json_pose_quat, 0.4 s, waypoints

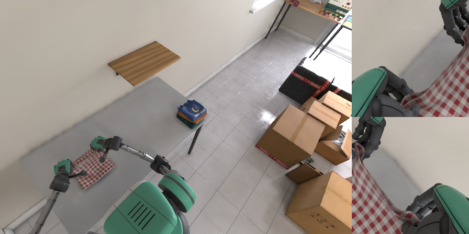R 607 -94 158, 20 8 -98, 91 35 22, 0, tips 16 41 123, 21 56 125, 4 57 125, -12 52 122, -28 54 109. L 614 73 161, 20 -8 -98, -90 38 -22, 0, tips 16 -41 123, 21 -56 125, 4 -55 124, -13 -52 122, -27 -54 109. Base. Camera 14 42 1225, 32 -51 -80, -75 -65 11
{"right": {"position": [0.607, -0.094, 0.158], "rotation": [0.060, 0.561, 0.820, 0.091], "gripper": 0.000, "thumb": [0.016, 0.041, 0.123], "index": [0.021, 0.056, 0.125], "middle": [0.004, 0.057, 0.125], "ring": [-0.012, 0.052, 0.122], "little": [-0.028, 0.054, 0.109]}, "left": {"position": [0.614, 0.073, 0.161], "rotation": [0.062, -0.550, 0.828, -0.091], "gripper": 0.000, "thumb": [0.016, -0.041, 0.123], "index": [0.021, -0.056, 0.125], "middle": [0.004, -0.055, 0.124], "ring": [-0.013, -0.052, 0.122], "little": [-0.027, -0.054, 0.109]}, "base": [0.000, 0.000, 0.000]}

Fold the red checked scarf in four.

{"right": {"position": [0.606, -0.094, 0.159], "rotation": [0.061, 0.561, 0.820, 0.091], "gripper": 0.001, "thumb": [0.016, 0.045, 0.121], "index": [0.021, 0.053, 0.123], "middle": [0.004, 0.056, 0.125], "ring": [-0.012, 0.053, 0.122], "little": [-0.028, 0.055, 0.109]}, "left": {"position": [0.613, 0.073, 0.162], "rotation": [0.063, -0.550, 0.828, -0.092], "thumb": [0.016, -0.044, 0.121], "index": [0.021, -0.054, 0.123], "little": [-0.027, -0.055, 0.109]}, "base": [0.013, 0.000, 0.000]}
